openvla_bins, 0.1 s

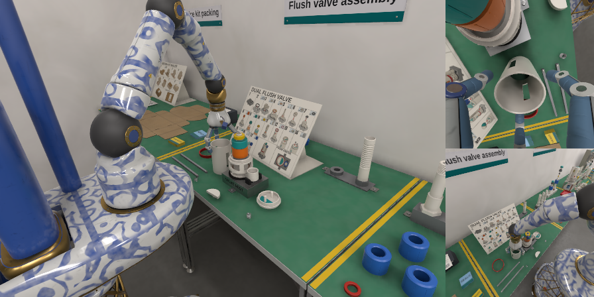R -8 -16 1085, 7 89 45, -96 -5 26, 100, tips 0 -58 146, 50 29 147, -50 29 146. Base. Camera 593, -8 -89 -45

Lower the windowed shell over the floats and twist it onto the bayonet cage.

128 129 129 128 128 128 179 128 128 128 128 128 128 128 128 128 128 128 128
